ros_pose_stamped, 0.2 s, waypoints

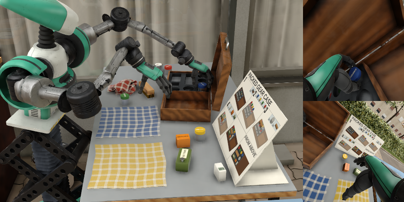R 483 7 1045, 0 0 -100, 100 0 0, 96, tips 15 -12 123, 21 106 124, 4 106 125, -13 107 122, -28 104 102. L 647 412 899, 10 1 -100, -99 -7 -10, 49, tips 14 -14 124, 23 -78 125, 6 -78 125, -10 -41 59, -21 -40 54. Base. Camera 756 -1311 1702, -19 87 -46, 98 20 -3
right_pose: {position: {x: 0.4830, y: 0.0065, z: 1.0446}, orientation: {x: -0.707, y: -0.707, z: 0.000, w: 0.000}}
right_gripper: {position: 0.0960}
right_thumb: {thumb_x: 0.0149, thumb_y: -0.0120, thumb_z: 0.1231}
right_index: {index_x: 0.0211, index_y: 0.1056, index_z: 0.1242}
right_middle: {middle_x: 0.0039, middle_y: 0.1063, middle_z: 0.1253}
right_ring: {ring_x: -0.0125, ring_y: 0.1067, ring_z: 0.1216}
right_little: {little_x: -0.0282, little_y: 0.1043, little_z: 0.1022}
left_pose: {position: {x: 0.6474, y: 0.4121, z: 0.8992}, orientation: {x: -0.730, y: 0.682, z: -0.031, w: 0.038}}
left_gripper: {position: 0.0490}
left_thumb: {thumb_x: 0.0144, thumb_y: -0.0145, thumb_z: 0.1241}
left_index: {index_x: 0.0234, index_y: -0.0785, index_z: 0.1252}
left_middle: {middle_x: 0.0060, middle_y: -0.0785, middle_z: 0.1254}
left_ring: {ring_x: -0.0098, ring_y: -0.0414, ring_z: 0.0594}
left_little: {little_x: -0.0213, little_y: -0.0397, little_z: 0.0540}
base: {forward: 0.0000, left: 0.0000, turn_left: 0.000}

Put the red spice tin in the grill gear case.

right_pose: {position: {x: 0.4829, y: 0.0066, z: 1.0446}, orientation: {x: -0.707, y: -0.707, z: 0.000, w: 0.000}}
left_gripper: {position: 0.0494}
left_thumb: {thumb_x: 0.0145, thumb_y: -0.0139, thumb_z: 0.1241}
left_index: {index_x: 0.0233, index_y: -0.0783, index_z: 0.1252}
left_middle: {middle_x: 0.0059, middle_y: -0.0788, middle_z: 0.1254}
left_ring: {ring_x: -0.0098, ring_y: -0.0408, ring_z: 0.0637}
left_little: {little_x: -0.0209, little_y: -0.0395, little_z: 0.0572}
